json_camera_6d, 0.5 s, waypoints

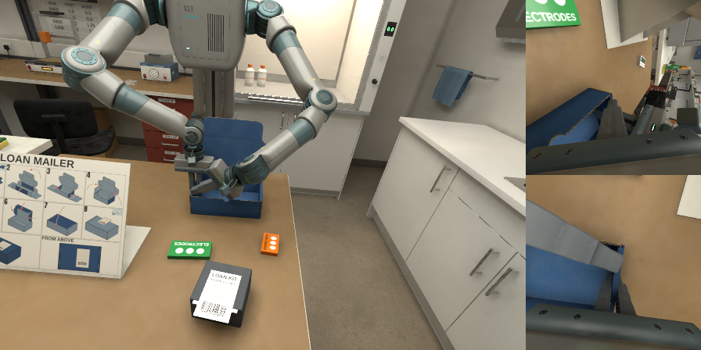R -250 81 949, -9 85 52, -100 -8 -5, 10. L -232 52 865, -80 27 53, -53 -73 -44, 0. Base. Camera 1388, 9 -85 -52
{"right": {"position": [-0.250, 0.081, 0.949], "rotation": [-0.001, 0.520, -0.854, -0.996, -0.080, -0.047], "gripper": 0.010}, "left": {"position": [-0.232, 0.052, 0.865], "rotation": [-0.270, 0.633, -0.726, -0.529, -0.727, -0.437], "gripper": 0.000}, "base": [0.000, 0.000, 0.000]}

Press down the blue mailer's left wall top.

{"right": {"position": [-0.250, 0.090, 0.957], "rotation": [-0.001, 0.525, -0.851, -0.996, -0.080, -0.049], "gripper": 0.007}, "left": {"position": [-0.233, 0.074, 0.880], "rotation": [-0.256, 0.649, -0.717, -0.569, -0.701, -0.431], "gripper": 0.002}, "base": [0.000, 0.000, 0.000]}
